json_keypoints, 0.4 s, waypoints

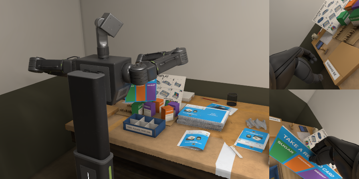R 496 32 1140, 10 2 -99, 82 56 10, 0, tips 13 34 105, 21 45 105, 6 46 105, -8 36 47, -18 35 42. L 394 458 1042, 19 16 -97, -98 9 -18, 40, tips 13 -13 104, 20 -65 106, 5 -66 105, -9 -34 55, -18 -33 50. Base. Camera -1024 -844 1672, 81 49 -33, 51 -86 -3
{"right": {"points": [483.5, 29.6, 1259.5, 487.9, 26.5, 1139.2, 504.3, 37.7, 1141.2], "thumb": [12.7, 34.5, 104.6], "index": [20.5, 45.2, 105.2], "middle": [5.8, 46.0, 105.0], "ring": [-8.4, 36.1, 46.6], "little": [-18.1, 35.3, 42.3]}, "left": {"points": [371.6, 439.4, 1158.2, 365.1, 460.8, 1036.6, 423.5, 455.7, 1047.1], "thumb": [12.6, -13.2, 104.4], "index": [19.8, -64.9, 105.6], "middle": [5.4, -65.7, 105.3], "ring": [-8.7, -34.1, 55.1], "little": [-18.3, -33.1, 49.8]}, "base": [0.0, 0.0, 0.000]}

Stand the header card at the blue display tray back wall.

{"right": {"points": [465.4, -24.9, 1192.4, 465.6, -30.8, 1072.1, 485.4, -29.3, 1073.7], "thumb": [13.9, 45.8, 100.2], "index": [18.9, 39.9, 102.9], "middle": [5.1, 40.4, 102.3], "ring": [-8.5, 36.3, 46.3], "little": [-17.6, 34.8, 42.6]}, "left": {"points": [371.8, 439.4, 1158.2, 365.2, 460.7, 1036.6, 423.7, 455.6, 1047.2], "thumb": [12.8, -13.7, 104.3], "middle": [5.4, -65.8, 105.3], "ring": [-8.7, -34.1, 54.4], "little": [-17.9, -33.2, 49.3]}, "base": [0.0, 0.1, 0.000]}
